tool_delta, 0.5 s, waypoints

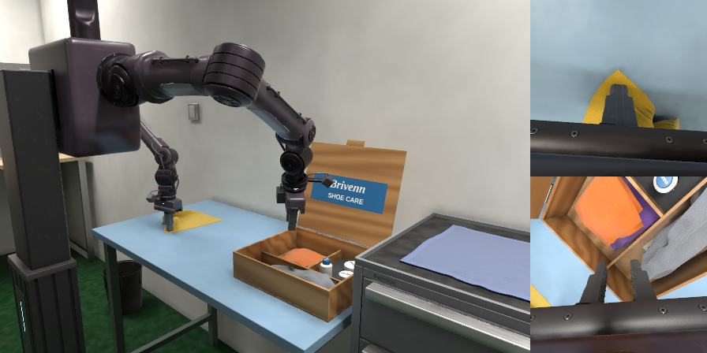R 71 347 1009, -3 93 37, 7 38 -92, 28. L -379 509 1409, 0 100 1, -83 0 55, 0. Base. Camera 523, 0 21 98, 100 0 0

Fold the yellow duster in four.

R500500500 L560501502500501526500 B500500500
